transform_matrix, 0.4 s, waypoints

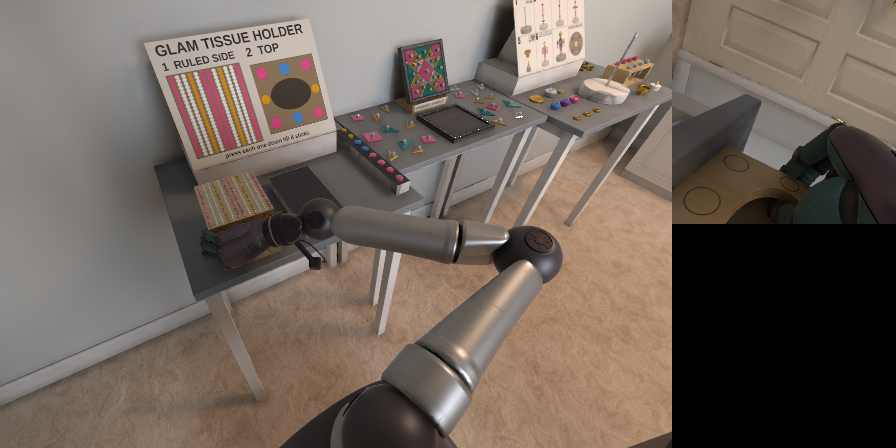R 523 70 65, 88 33 -35, -37 93 -6, 1, tips 16 41 123, 20 58 125, 4 55 125, -13 52 122, -28 54 109. Base. Camera 10 108 578, 59 -38 -71, -54 -84 0
matrix: -0.306 -0.368 0.878 0.523 -0.180 0.928 0.326 0.070 -0.935 -0.058 -0.350 0.065; gripper: 0.001; thumb: 0.016 0.041 0.123; index: 0.020 0.058 0.125; middle: 0.004 0.055 0.125; ring: -0.013 0.052 0.122; little: -0.028 0.054 0.109
base: 0.000 0.000 0.000

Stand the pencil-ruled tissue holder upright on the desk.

matrix: -0.320 -0.369 0.872 0.523 -0.171 0.928 0.330 0.071 -0.932 -0.043 -0.361 0.079; gripper: 0.000; thumb: 0.019 0.069 0.109; index: 0.020 0.042 0.118; middle: 0.005 0.046 0.121; ring: -0.012 0.047 0.119; little: -0.027 0.052 0.109
